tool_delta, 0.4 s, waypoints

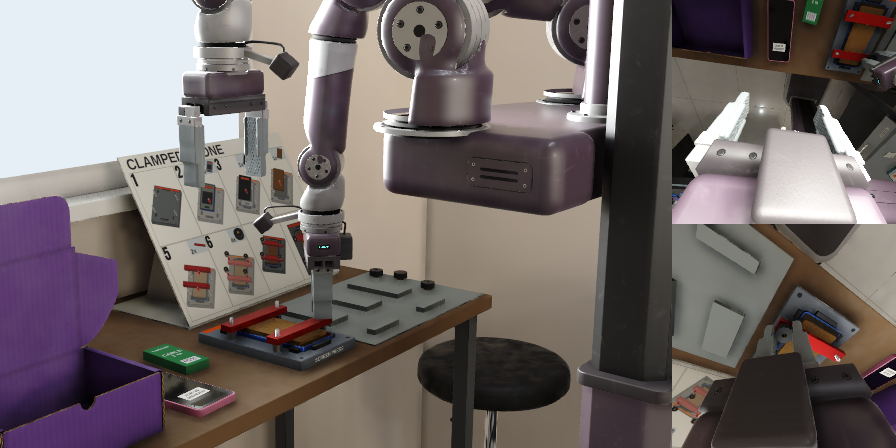R -20 445 1416, 0 100 0, 9 0 -100, 25. L -135 194 1175, 0 100 0, 64 0 77, 94. Base. Camera 497, 0 22 98, 100 0 0

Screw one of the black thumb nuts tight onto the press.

R500500500500500433510 L500500500 B500500500
